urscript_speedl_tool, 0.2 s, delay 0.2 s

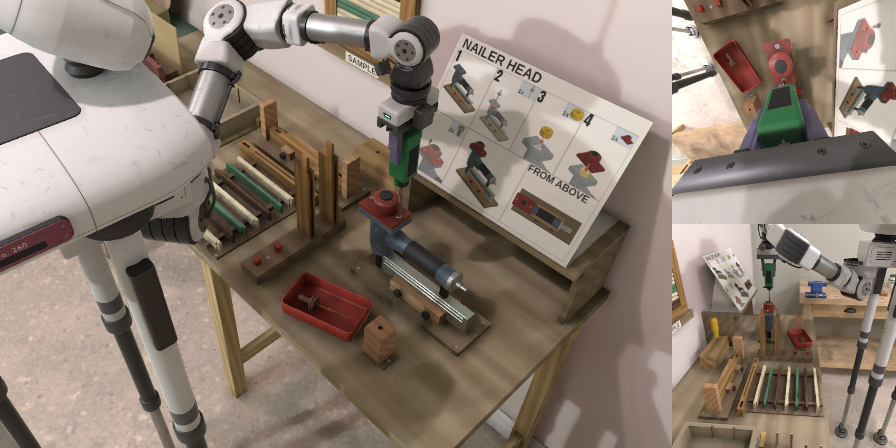R 130 746 943, 1 100 0, 71 -1 70, 42. Base. Camera 1110, 0 70 71, 100 0 0

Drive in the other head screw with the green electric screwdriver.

speedl(in_tool([0.034, -0.133, -0.078, -0.01, 0.02, 0.13]), a=5)
rq_move(181)
set_base([0.000, 0.000, 0.00])
